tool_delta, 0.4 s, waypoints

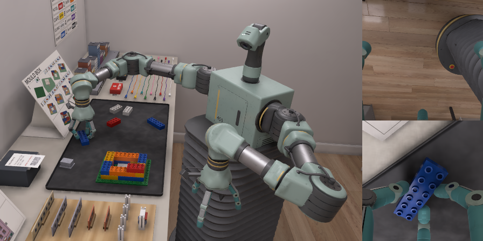R -362 816 1300, 0 100 0, 89 0 45, 36, tips 0 -29 147, 20 15 145, -19 14 145. L 144 710 783, 0 100 0, -55 0 83, 142, tips 0 82 147, 71 -41 147, -71 -41 147. Base. Camera 843, 4 48 88, 100 -8 0

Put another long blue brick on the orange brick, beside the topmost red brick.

R466504422500500489485t500509497i499493499m500494499 L500500500500500500500 B500500500
